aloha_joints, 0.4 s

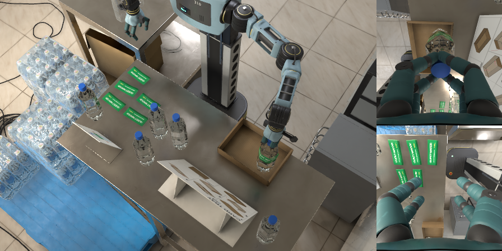R joints 87 58 -65 137 105 -106 -100, 314 -172 343, 0 0 -100, -100 -1 0, 56, tips 19 -36 131, 19 36 131, -19 36 131, -19 -36 131. L joints 92 81 -80 64 -95 102 -17, 420 617 311, -1 -1 -100, 100 0 -1, 0, tips 21 4 128, 19 -6 129, -19 -5 129, -19 9 130. Torso joints 840. Base. Camera 1160 855 1840, -35 -32 -88, -60 80 -5
[1.611, 1.409, -1.393, 1.122, -1.660, 1.779, -0.296, 0.00, 0.021, 0.004, 0.128, 0.019, -0.006, 0.129, -0.019, -0.005, 0.129, -0.019, 0.009, 0.130, 1.514, 1.019, -1.133, 2.395, 1.840, -1.853, -1.744, 0.50, 0.019, -0.036, 0.131, 0.019, 0.036, 0.131, -0.019, 0.036, 0.131, -0.019, -0.036, 0.131, 0.840, 0.000, 0.000, 0.000]

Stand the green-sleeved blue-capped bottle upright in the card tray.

[1.534, 1.414, -1.418, 1.107, -1.626, 1.677, -0.309, 0.00, 0.018, -0.020, 0.111, 0.019, 0.031, 0.097, -0.019, 0.031, 0.097, -0.019, -0.031, 0.097, 1.512, 1.025, -1.132, 2.399, 1.840, -1.852, -1.747, 0.50, 0.019, -0.036, 0.131, 0.019, 0.036, 0.131, -0.019, 0.036, 0.131, -0.019, -0.036, 0.131, 0.841, 0.000, 0.000, 0.000]
